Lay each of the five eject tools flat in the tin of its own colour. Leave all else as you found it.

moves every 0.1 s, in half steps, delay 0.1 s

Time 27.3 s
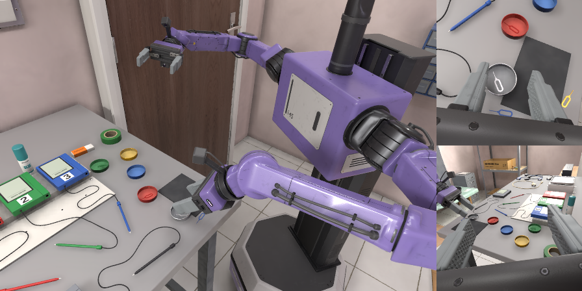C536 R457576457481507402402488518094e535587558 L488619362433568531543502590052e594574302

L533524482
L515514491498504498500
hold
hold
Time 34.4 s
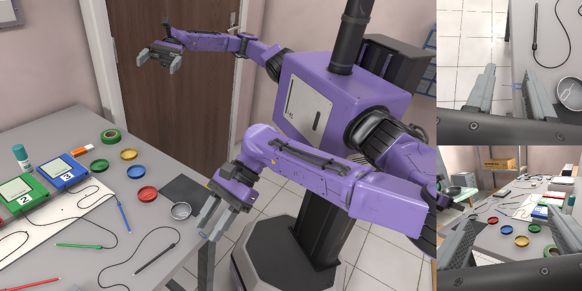C536 R456576457481507402402488518094e535587558 L499622343448571452435503576036e580565307

L494496500502550500500
L492496501502550500500
L492498501502550502500
L494500502502552502500
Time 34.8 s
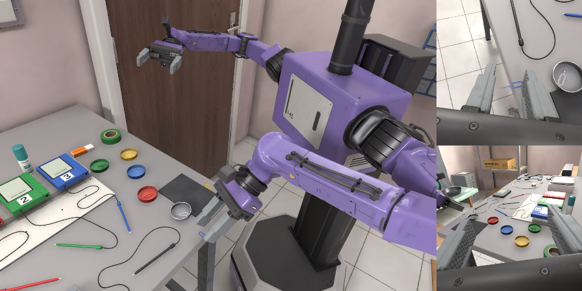C536 R457576457481507402402488518094e535587558 L498621343437572470459503591036e592570303

L498500502502552502500
L502502502502550500500
L502502502502550500500
L500502504502550500500
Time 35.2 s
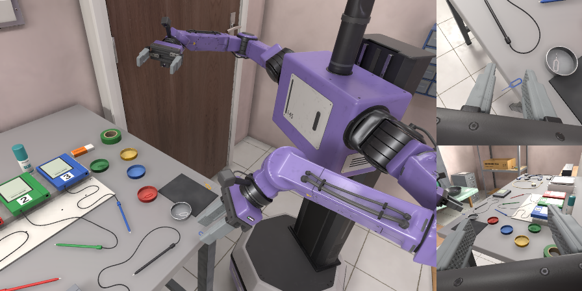C536 R457576457481507402402488518094e535587558 L498621343431572490488502599036e604577301

L498502504502550502500
L498502502502550502500
L500504502502550500500
L500504502502550500500
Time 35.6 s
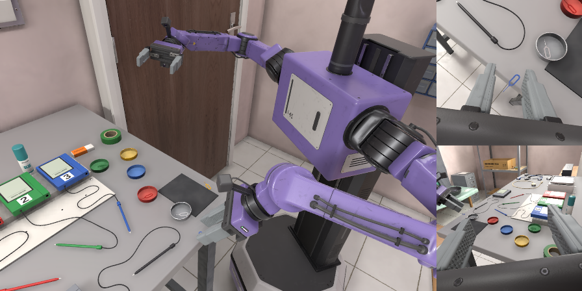C536 R456576457481507402402488518094e535587558 L498622344431572510516502599036e611581302

L500504502502550500500
L500502504502552502500
L500502504502552502500
L502502504502552500500
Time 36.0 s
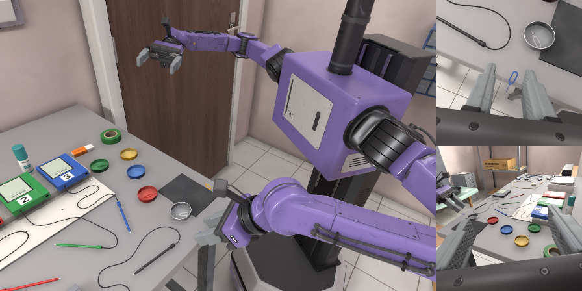C536 R456576457481507402402488518094e535587558 L498623344437572530544501590036e613582302

L502504504502550500500
L502504502502550500500
L502502502502550500500
L502500502500546500500
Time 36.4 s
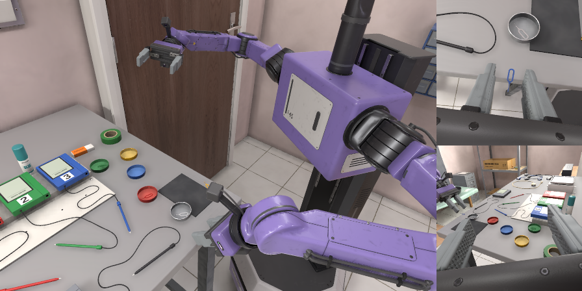C536 R456576457481507402402488518094e535587558 L498623345449572548568500574036e610580302

L502500502500532500500
L502500502500518500500
hold
hold
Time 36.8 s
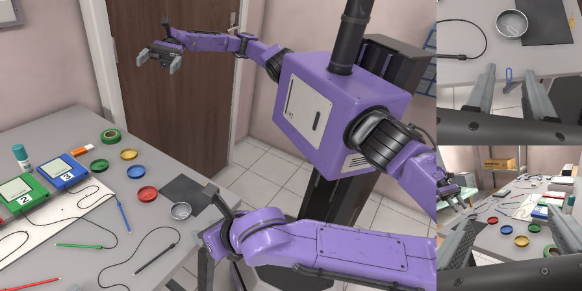C536 R456576457481507402402488518094e535587558 L499623345458571556580499561036e605578301

hold
hold
L500502502500494502477
L502504502500486502500
L504506502502478502500
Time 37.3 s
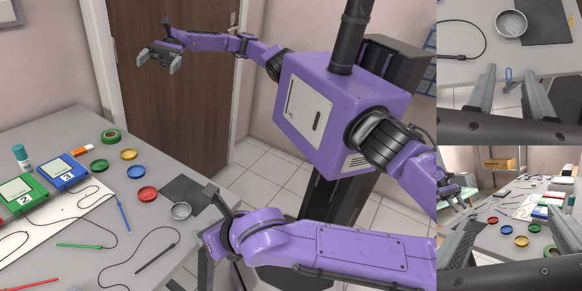C536 R456576457481507402402488518094e535587558 L499623345458571556580500561021e605578301

L504508502502472502500
L504510502502476502500
L502512500500484502500
L500514500
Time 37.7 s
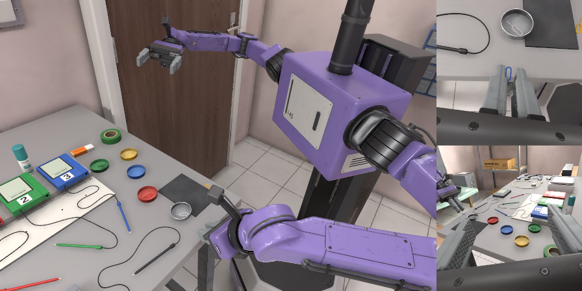C536 R457576457481507402402488518094e535587558 L499625345450570550571500571013e609580302

L500514500
L500510500
hold
hold
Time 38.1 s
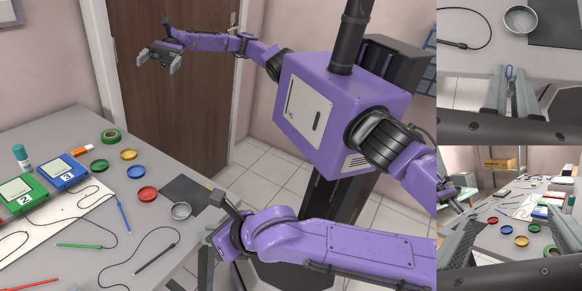C536 R456576457481507402402488518094e535587558 L499627345448570549568500573013e610581302

L500500500500500500487
hold
hold
hold
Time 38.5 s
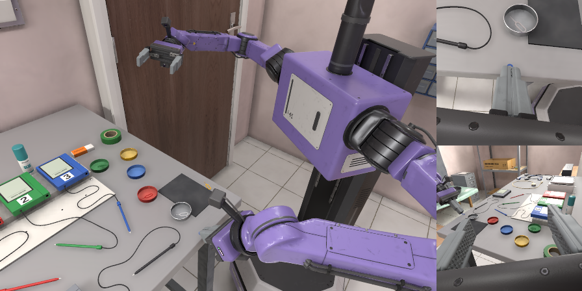C536 R456576457481507402402488518094e535587558 L499627345448570549568500573000e610581302

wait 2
L500494500
L500488500
L500480500
L498474502
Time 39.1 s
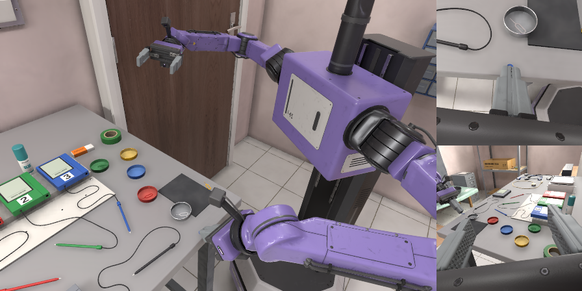C536 R456576457481507402402488518094e535587558 L499626345448570549568500573000e610581302

L483470517500494500500
L465468539500486502500
L442470560500476502500e440472498
L429472577502472504500
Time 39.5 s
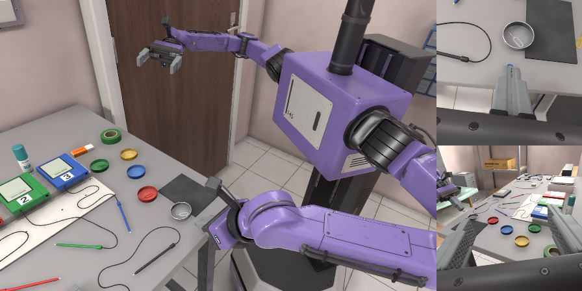C536 R457576457481507402402488518094e535587558 L496621349446570546565500576000e608579302

L422478586502468504500
L418482590502468506500
L416488590502468506500
L416490592502468506500
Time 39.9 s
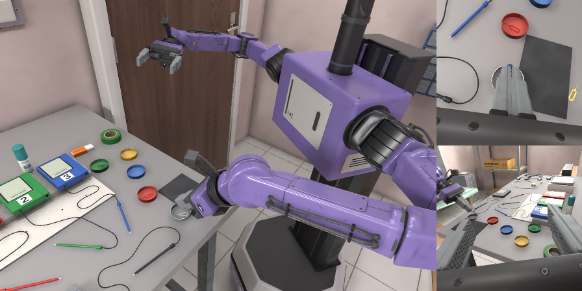C536 R456576457481507402402488518094e535587558 L483618362437569536551501586000e593572302

L416494592502466506500e377462545
L416496592502466506500
L416500590502466506500
L418504590502468506500
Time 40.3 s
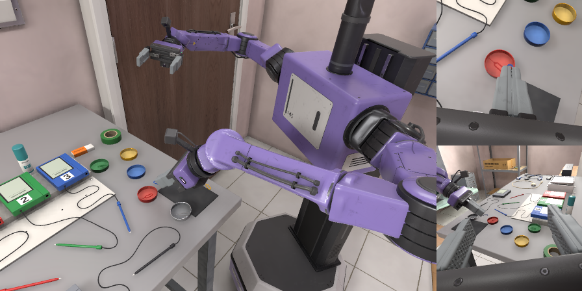C536 R456576457481507402402488518094e535587558 L471617375431567526536501593000e573565309

L422508586503468508500
L430512579502470506500
L442518562502476506500
L457522547500482504500
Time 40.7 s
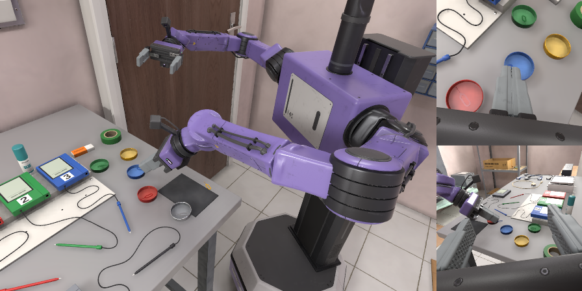C536 R456576457481507402402488518094e535587558 L456618391425565513517500599000e554563322

L476518526500488504500
hold
L496504502
hold
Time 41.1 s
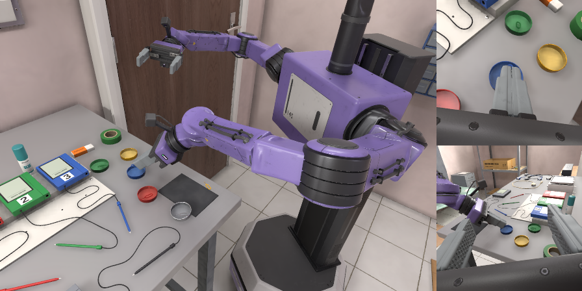C536 R456576457481507402402488518094e535587558 L452621396423563508510500599000e547564329

hold
L500500500
L498502500
L492508499500498498500
L490516499
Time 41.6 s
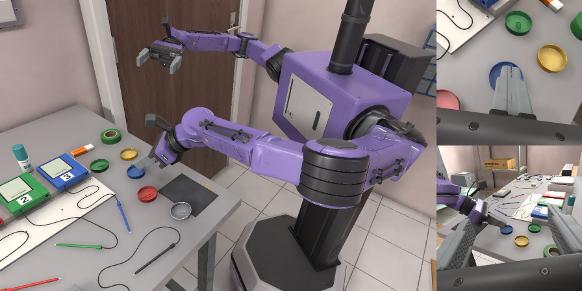C536 R456576457481507402402488518094e535587558 L452621396423563508510500599000e546564329

L492524499
L496524498
L500516498
L500508498500500500510
